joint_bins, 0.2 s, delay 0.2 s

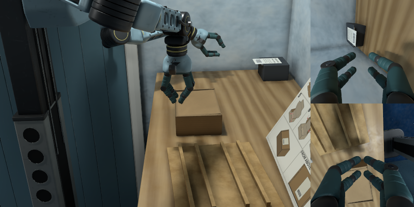R joints 77 49 -103 115 71 -73 -100, 391 -163 167, 0 0 -100, -99 17 0, 5, tips 18 -10 131, 19 11 131, -19 10 131, -19 -10 131. L joints 14 -11 42 88 20 -45 -46, 577 431 140, 82 15 -54, -53 -10 -84, 26, tips 19 21 131, 19 -21 131, -19 -21 131, -19 21 131. Torso joints 870. Base. Camera 387 -1209 610, -6 91 -40, 100 4 -5

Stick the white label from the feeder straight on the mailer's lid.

128 129 128 129 128 128 128 12 128 128 128 128 128 128 128 128 128 128 128 128 128 127 128 129 128 128 128 60 128 128 128 128 128 128 128 128 128 128 128 128 128 132 154 114
